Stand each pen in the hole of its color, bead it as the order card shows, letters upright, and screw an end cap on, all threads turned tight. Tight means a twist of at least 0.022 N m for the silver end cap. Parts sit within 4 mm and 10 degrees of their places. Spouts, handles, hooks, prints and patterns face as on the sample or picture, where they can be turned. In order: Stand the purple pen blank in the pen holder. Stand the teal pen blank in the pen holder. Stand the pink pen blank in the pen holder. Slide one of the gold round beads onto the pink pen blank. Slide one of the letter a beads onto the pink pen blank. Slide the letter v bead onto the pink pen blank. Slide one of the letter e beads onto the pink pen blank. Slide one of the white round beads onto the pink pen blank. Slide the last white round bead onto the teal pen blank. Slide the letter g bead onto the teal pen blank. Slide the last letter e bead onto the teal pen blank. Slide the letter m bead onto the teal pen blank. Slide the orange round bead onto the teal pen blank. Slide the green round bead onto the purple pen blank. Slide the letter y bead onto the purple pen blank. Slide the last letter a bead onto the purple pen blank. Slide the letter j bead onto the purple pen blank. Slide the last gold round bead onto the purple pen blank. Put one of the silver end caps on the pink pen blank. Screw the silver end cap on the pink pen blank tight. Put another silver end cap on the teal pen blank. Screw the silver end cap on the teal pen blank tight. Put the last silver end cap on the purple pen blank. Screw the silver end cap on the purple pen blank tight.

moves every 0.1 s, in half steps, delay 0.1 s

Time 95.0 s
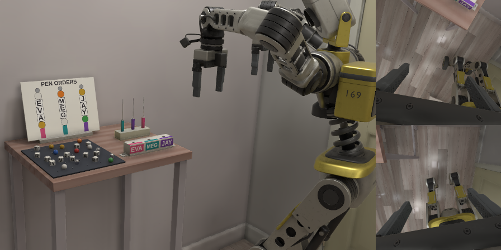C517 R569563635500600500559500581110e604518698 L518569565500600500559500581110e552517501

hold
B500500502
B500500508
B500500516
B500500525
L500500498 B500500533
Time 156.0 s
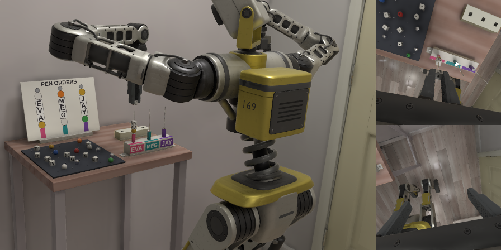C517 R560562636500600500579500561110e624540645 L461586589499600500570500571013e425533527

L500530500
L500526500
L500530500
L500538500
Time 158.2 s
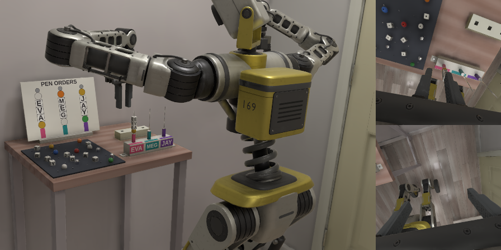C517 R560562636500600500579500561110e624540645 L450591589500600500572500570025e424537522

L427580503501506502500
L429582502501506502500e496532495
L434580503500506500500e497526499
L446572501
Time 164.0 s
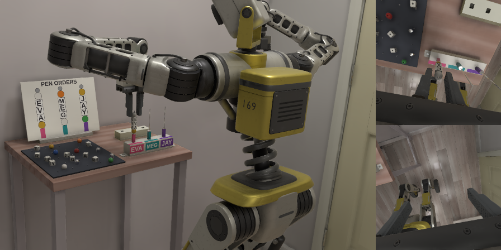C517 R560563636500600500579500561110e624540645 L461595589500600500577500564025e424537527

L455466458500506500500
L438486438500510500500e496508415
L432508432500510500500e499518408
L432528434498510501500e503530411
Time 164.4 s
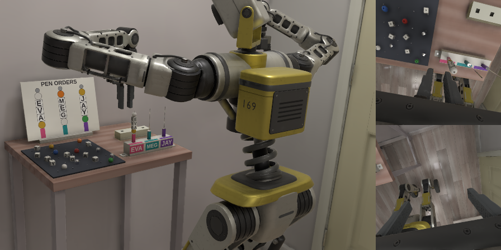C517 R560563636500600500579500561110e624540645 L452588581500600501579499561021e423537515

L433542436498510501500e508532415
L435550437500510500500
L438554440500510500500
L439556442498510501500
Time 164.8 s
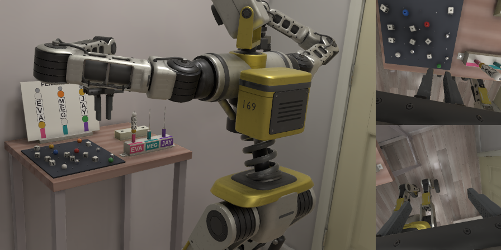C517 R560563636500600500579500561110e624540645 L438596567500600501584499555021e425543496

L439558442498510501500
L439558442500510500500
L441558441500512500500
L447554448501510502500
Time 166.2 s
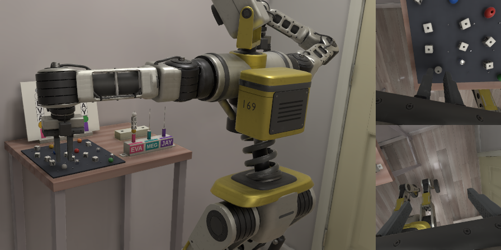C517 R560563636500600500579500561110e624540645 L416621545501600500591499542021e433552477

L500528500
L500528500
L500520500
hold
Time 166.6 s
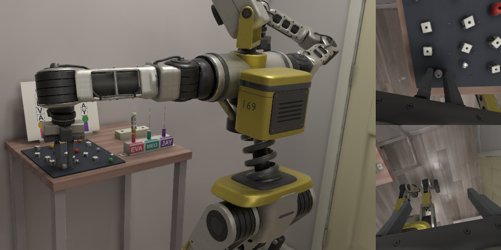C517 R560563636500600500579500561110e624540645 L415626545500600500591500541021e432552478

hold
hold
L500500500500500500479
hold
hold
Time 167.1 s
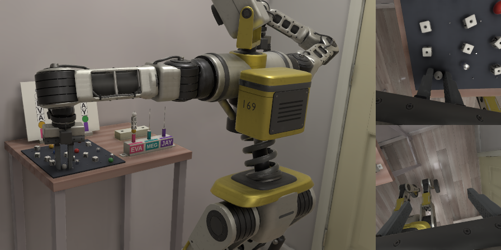C517 R560562636500600500579500561110e624540645 L416627545500600500591500541021e432552478

hold
L501486502
L503462503
L516444516500498500500
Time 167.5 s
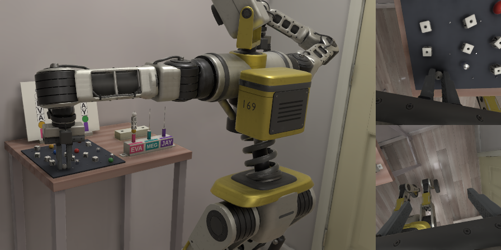C517 R560563636500600500579500561110e624540645 L416626545500600500591500541014e432552478

L539440536500494500500
L556442555500492500500
Re502500499 L564446561500492500500e476480550
L567448562499490498500
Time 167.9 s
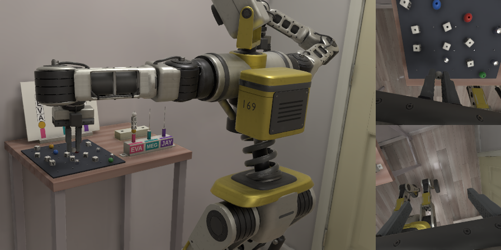C517 R560562636500600500579500561110e624540645 L423614552499600500589501545014e430551481

L567450562499490498500
L569452564500490500500
L569452564502492499500
L567452564502492499500
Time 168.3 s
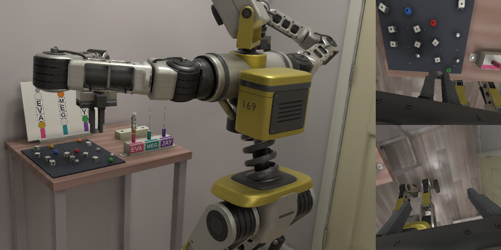C517 R560563636500600500579500561110e624540645 L437603566499600499586501551014e425545495

L567452562499490498500e492462587
L569454564499490498500
L570458566502490499500
L572464567502492499500
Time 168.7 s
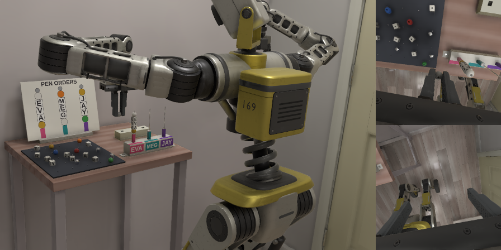C517 R560563636500600500579500561110e624540645 L452592579500600499582501557014e423538514

L573472569500492500500
L567484562500492500500e525472589
L554492550502492499500
L536498534
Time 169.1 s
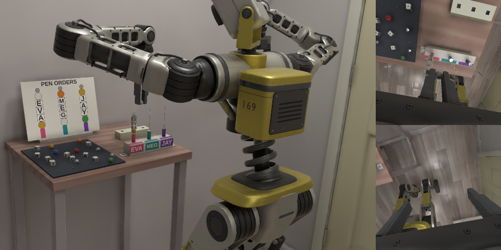C517 R560562636500600500579500561110e624540645 L467586594499600499579501562014e427532534

L521500520
L509500510500498500500
L503500503
hold
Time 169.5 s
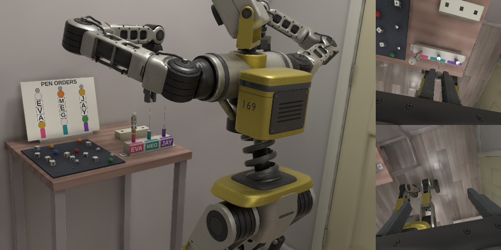C517 R560563636500600500579500561110e624540645 L473586599500600500577500564014e430530541

hold
L498516501
L499530503499500498500
L498530501
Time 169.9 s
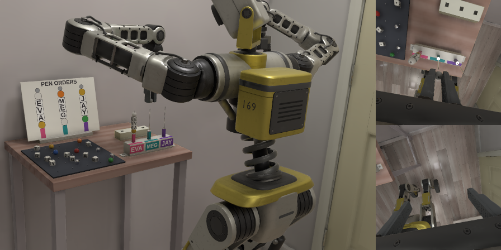C517 R560562636500600500579500561110e624540645 L473587599499600500577500564014e430531541

L500522500
L500512500
hold
L500500500
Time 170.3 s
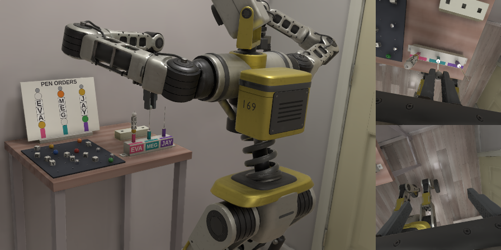C517 R560562636500600500579500561110e624540645 L473592599500600500577500564014e429534542

hold
L500504500
L500524500
L500548500
L499564498
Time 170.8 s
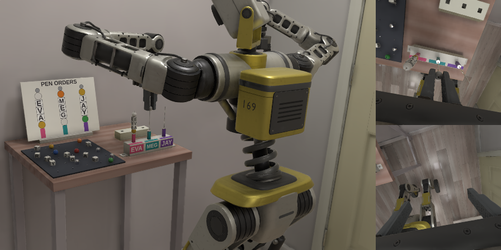C517 R560562636500600500579500561110e624540645 L473594599500600500577500564014e429535542

L502570499e499526509
L502558499
L500538500
L499518498
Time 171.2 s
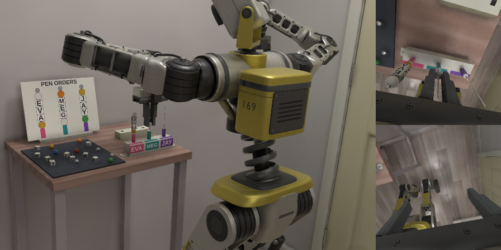C517 R560562636500600500579500561110e624540645 L473608599500600500577500564014e428540544

L500506500
hold
hold
L500500500500500500511
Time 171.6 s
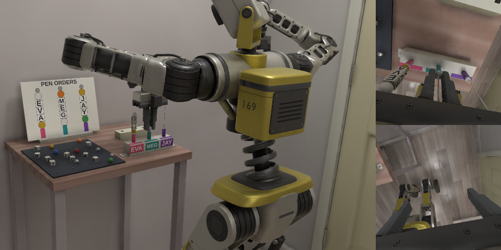C517 R560563636500600500579500561110e624540645 L473610599500600500577500564014e428542544

hold
hold
hold
L500494500
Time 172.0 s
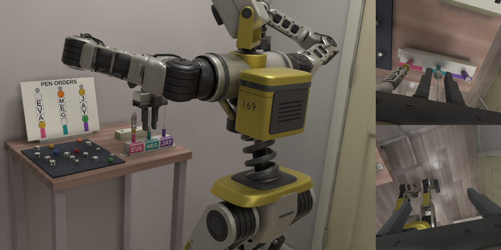C517 R560563636500600500579500561110e624540645 L473610599500600500577500564025e428542544

L500474500
L498446501
L497420499
L492406496500502500500
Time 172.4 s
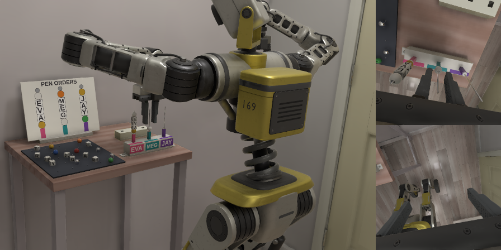C517 R560563636500600500579500561110e624540645 L473602599500600500577500564025e428539543

L468422479500506500500
L441450460500510500500
L422486448500512500500e479502416
L415514446500514500500
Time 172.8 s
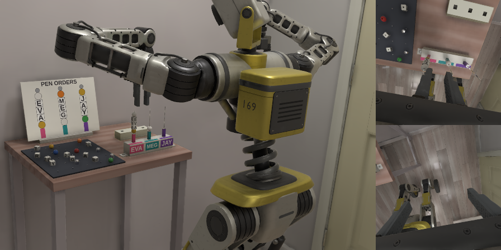C517 R560563636500600500579500561110e624540645 L464588593500600501580499560025e426534534

L415534446498516501500
L417544445498516501500
L420552448500514500500
L423556449500514500500
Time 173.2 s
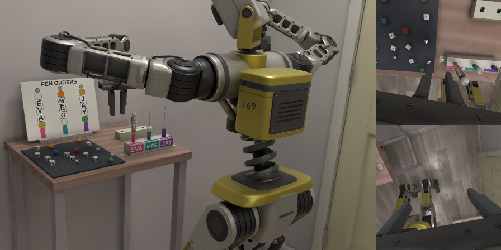C517 R560563636500600500579500561110e624540645 L446595582501600500586499551025e423539515

L425558451499514503500
L425558451501514502500
L425560451500514500500
L426560453500514500500e511512456
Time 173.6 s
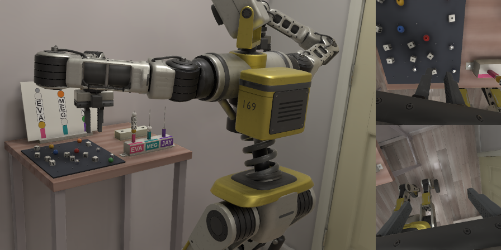C517 R560563636500600500579500561110e624540645 L430608571501600500591499541025e424546501

L437554462501514502500e508508468
L453546471501510502500
L473534481498506501500
L489520493500504500500
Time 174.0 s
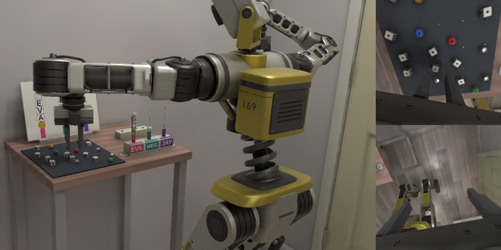C517 R560563636500600500579500561110e624540645 L418619563500600500594500533025e425549493

hold
L500502500
hold
hold
L500512500
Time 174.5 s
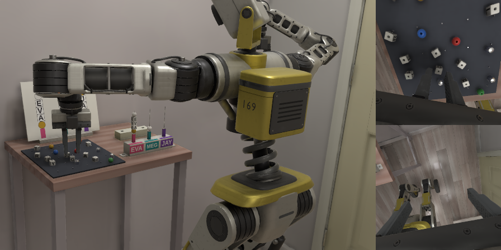C517 R560562636500600500579500561110e624540645 L417621563500600500595500532025e425550493

L502522499
L500526500
L500522500
hold
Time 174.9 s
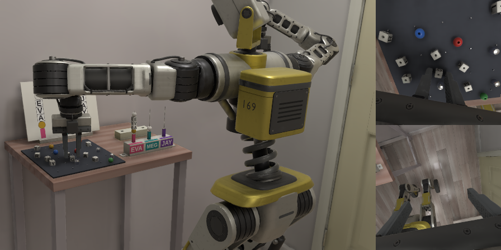C517 R560562636500600500579500561110e624540645 L417625563500600500595500532025e425551493

L500504500
hold
L500500500498500501475
hold
hold
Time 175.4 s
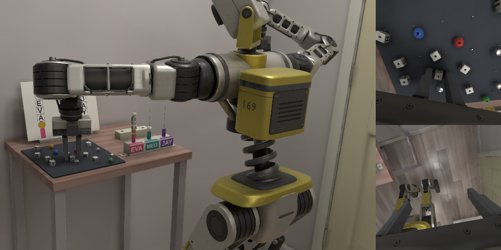C517 R560562636500600500579500561110e624540645 L417626563500600500595500532017e425551494

hold
L501486502
L503462503
L519442513502496499500
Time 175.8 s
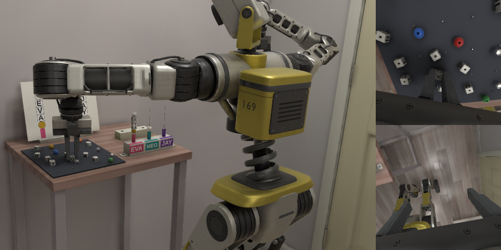C517 R560563636500600500579500561110e624540645 L417624563500600499595500532013e425551494

L542436526500488500500
L562436541500484500500
L572440548500482500500
L575442549500482500500e490472554
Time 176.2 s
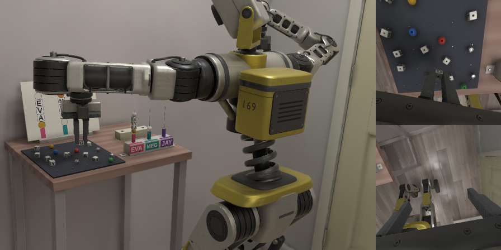C517 R560563636500600500579500561110e624540645 L427610569500600500591500540013e424547499

L577444549500482500500e492468559
L576444547499482498500e496468564
L574446547499482498500
L575446549500482500500
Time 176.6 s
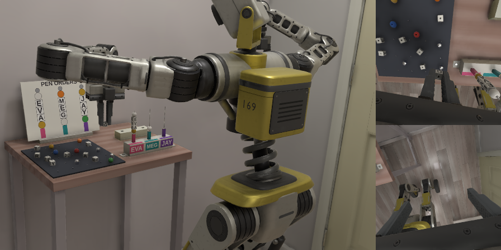C517 R560563636500600500579500561110e624540645 L441600578500600500586500551013e423542509

L577448551500482500500
L578454552500480500500
L581464554501480497500e521464584
L575476549501482497500
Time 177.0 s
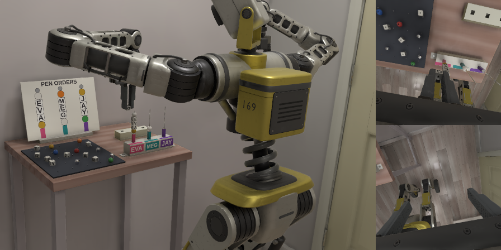C517 R560562636500600500579500561110e624540645 L458589589499600499578501562013e424535526

L564488540502486499500
L545496529500490500500
L525498517
L511500507
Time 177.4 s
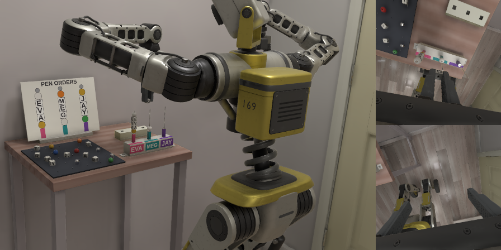C517 R560563636500600500579500561110e624540645 L471585598500600499571501570013e429530540

L503500501502500499500
L500500500
hold
hold
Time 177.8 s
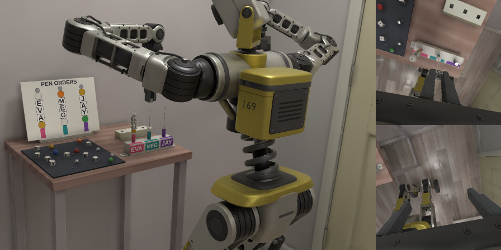C517 R560562636500600500579500561110e624540645 L473585599500600500571500571013e430530541

L500516500
L500530500
L500532500
L500526500
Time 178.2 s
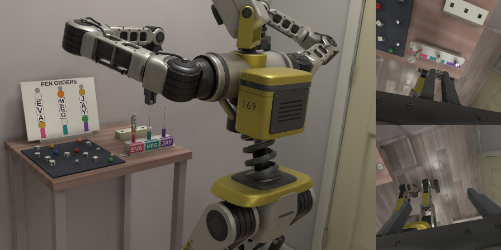C517 R560563636500600500579500561110e624540645 L473588599500600500571500571013e429532541

L500530500
L500542500
L500554500
L500558500e497522505
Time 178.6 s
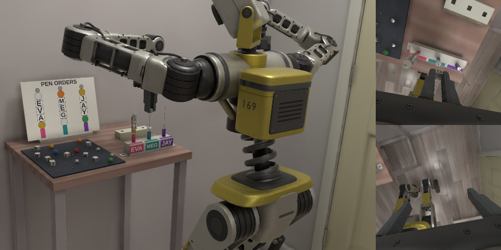C517 R560562636500600500579500561110e624540645 L473597599500600500571500571013e428537542

L500546500e499514504
L500528500
L500514500
hold
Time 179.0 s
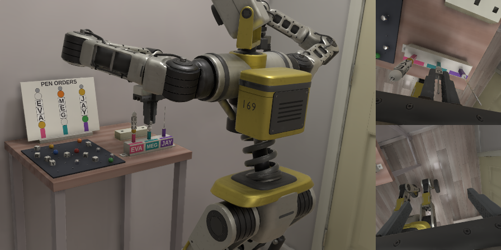C517 R560563636500600500579500561110e624540645 L473605599500600500571500571013e428539543

hold
hold
L500498500500500500512
hold
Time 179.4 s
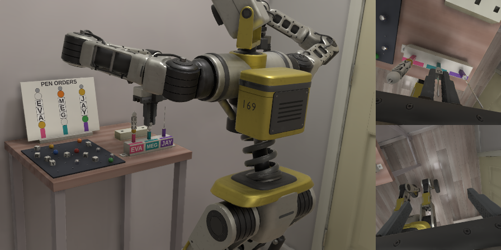C517 R560562636500600500579500561110e624540645 L473606599500600500571500571013e428539543

L500500500
hold
L500486500
L500462500
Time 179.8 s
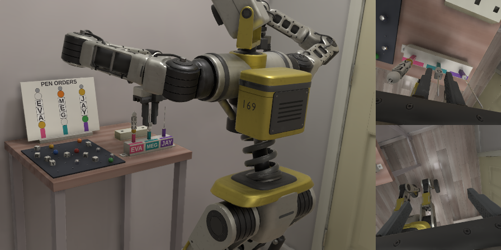C517 R560563636500600500579500561110e624540645 L473606599500600500571500571025e428539543

L495434497
L485414492
L464424480500498500500
L434458465
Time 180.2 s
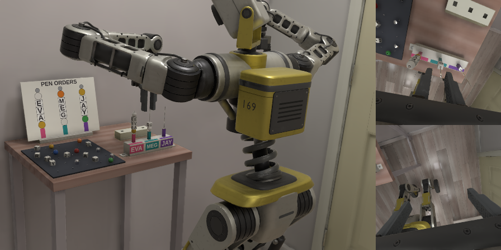C517 R560563636500600500579500561110e624540645 L470591598500600500571500571025e428534540

L413492453498498501500e477508417
L405510449498498501500e482512413
L408520450500498500500
L411528451500498500500
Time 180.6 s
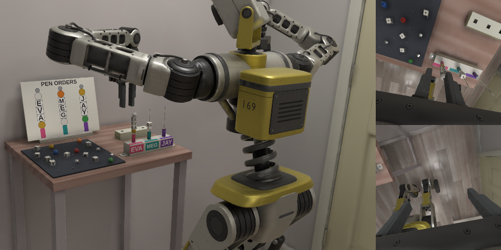C517 R560563636500600500579500561110e624540645 L452589588500600500569500572025e424534524

L412538451498496501500
L413544453
L416548456500498500500
L416550456500498500500
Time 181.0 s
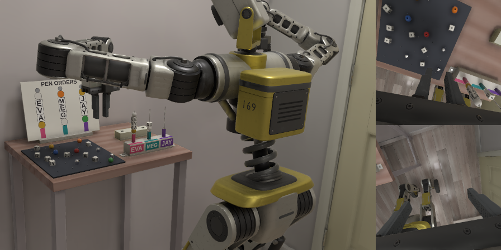C517 R560562636500600500579500561110e624540645 L431599577501600500568500573025e423543505

L416550454
L417548453501498502500e508514460
L418548455501496502500
L416548456
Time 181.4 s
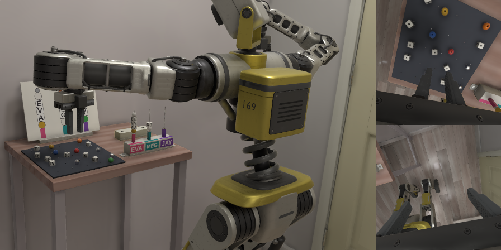C517 R560562636500600500579500561110e624540645 L416608568500600500567500574025e424546497

L424550460
L439546467500498500500
L459536478
L479524488
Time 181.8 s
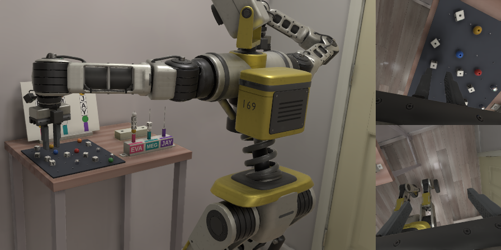C517 R560563636500600500579500561110e624540645 L401618560501600500566500576025e425549494

L492514496
hold
hold
hold
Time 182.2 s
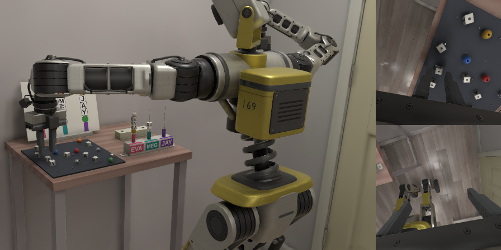C517 R560563636500600500579500561110e624540645 L399621559501600500565500576025e425550493

hold
L501510502501498502500
L501522502
L502526499
L500522500
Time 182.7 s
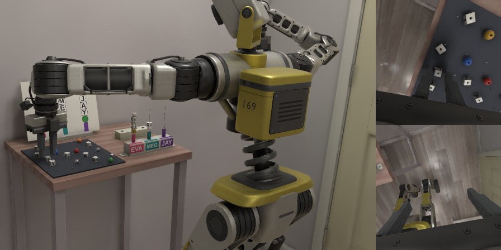C517 R560563636500600500579500561110e624540645 L399624559500600500565500576025e425551494

L500512500
L500504500
hold
L500500500500500500475
hold
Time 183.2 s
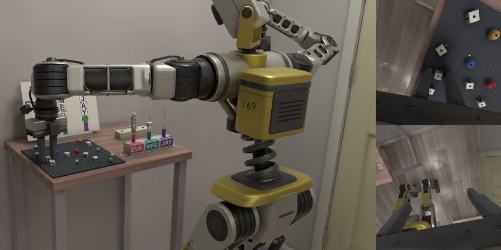C517 R560562636500600500579500561110e624540645 L399626559500600500565500576025e425552494

hold
hold
L501486502
L505460503
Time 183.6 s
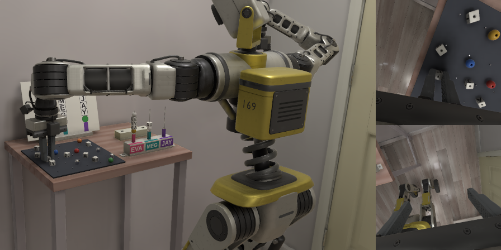C517 R560563636500600500579500561110e624540645 L399626559500600500565500576013e425552494

L523442512
L551438528e501478504
L574442541500502500500
L584446546
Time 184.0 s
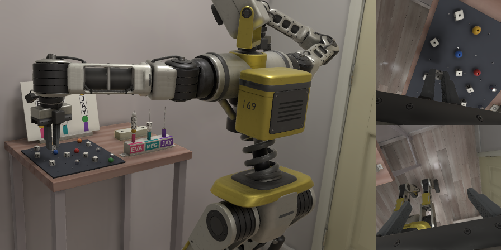C517 R560562636500600500579500561110e624540645 L405616562499600500565500576013e425549494

L586450546499504498500
L584452546
L587452547
L587452547500502500500e494470552
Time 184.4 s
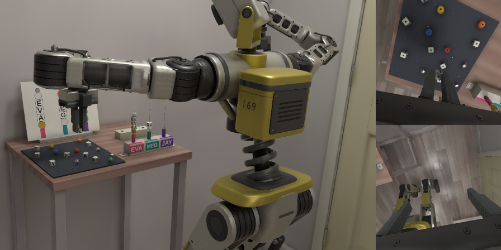C517 R560562636500600500579500561110e624540645 L423604572500600500566500575013e424545500

L587452547500504500500
L585452548
L587454547499504498500
L587458547
